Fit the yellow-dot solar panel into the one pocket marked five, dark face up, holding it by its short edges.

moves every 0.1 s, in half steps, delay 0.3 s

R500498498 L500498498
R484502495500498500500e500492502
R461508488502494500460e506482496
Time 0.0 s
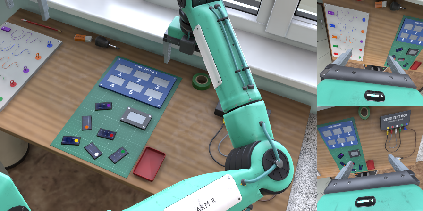C552 R523668409500600499592499460110e550650328 L411665457500600500592500460110e333649423

R435514482504490498460e508470496
R413522477504490500473e504462502
R400530473502490500500e502456504
R398532474502490500500e493472516 L498498498
R400536473502490500500e483500525
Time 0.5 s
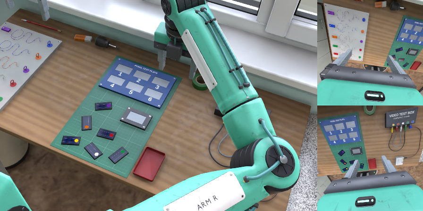C552 R511672406501600501594499465061e552644327 L411665457500600499592500460110e333649423

R402540475502490502500e478518531
R400542475502488502500e474526533
R402546473502488500500e470530538
R404544475502490500500
R406552475502490500500
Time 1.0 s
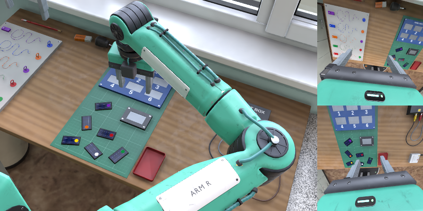C552 R487681400502600503596499473061e550642331 L411665457500600500592500460110e333648423

R411554477504490502500
R413560477504488502500
R417566477502488500500
R423570478502490500500
R433572482504490502500
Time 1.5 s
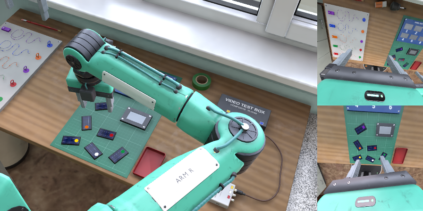C552 R462695394501600506599500483061e540650342 L411665457500600499592499460110e333649423

R447568487504490502500
R465558490502490500500
R482544493502492500500
R492528496
hold
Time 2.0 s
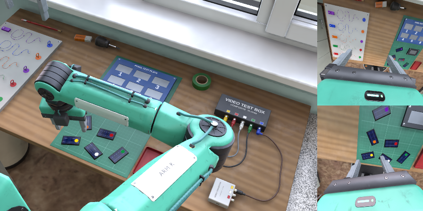C552 R443715390501600508600500494061e528664349 L411665457500600499592499460110e333649423

R500500498
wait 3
R502498496
R502496496
R502496496
hold
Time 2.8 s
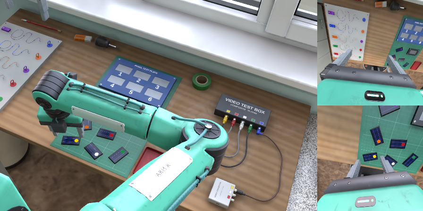C552 R442719390500600509600500496061e527666349 L411665457500600499592499460110e333649423

hold
R500500498
R500512498e500502498
R500526498500498500500e500506496
R500532498
R500532498
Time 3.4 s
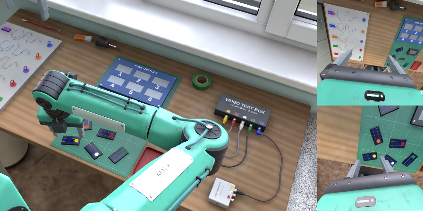C552 R442719389500600509600500495061e527666349 L411665457500600499592499460110e333649423

R500526496
R500518498
hold
hold
R500502498500500500497
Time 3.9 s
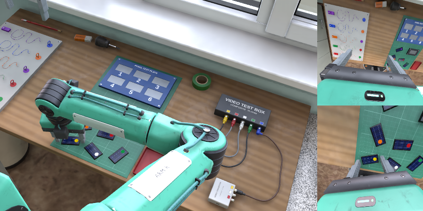C552 R442727389501600508600500496061e527670348 L411665457500600499592499460110e333649423

hold
R500502498500500500497
R502502498502500500497
hold
R502502498500500500497
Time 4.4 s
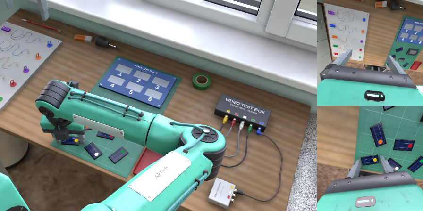C552 R442728389501600508600500496058e527670348 L411665457500600500592499460110e333649423

hold
R500502498500500500497
hold
R500502498500500500497
hold
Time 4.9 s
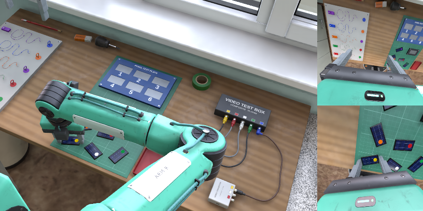C552 R442728389501600509600500496052e527670348 L411665457500600499592499460110e333649423

hold
R502488498
R504474500
R515464515500506500500
R530464532498512500500
R547470551496514500500
R558474567498514498500e512472501
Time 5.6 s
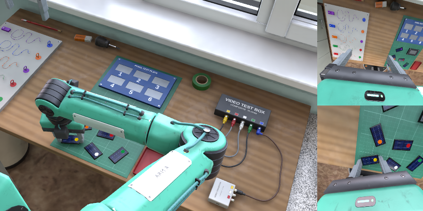C552 R442724390501600509600500496052e527667348 L411665457500600499592499460110e333649423

R564478575498514498500e510472503
R564484573498514500500e506478504
R566490572498514500500
R566492574498512498500
R564496575496512498500
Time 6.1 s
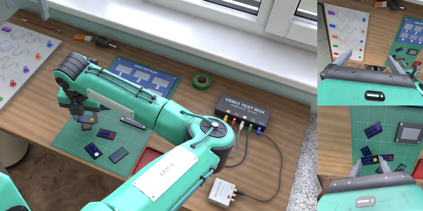C552 R455718404502600506599499484052e530662348 L411665457500600500592499460110e333649423

R562500573498514498500
R564506575498514500500
R562510571498514500500e473492524
R556514563498514498500
R545518552500512498500
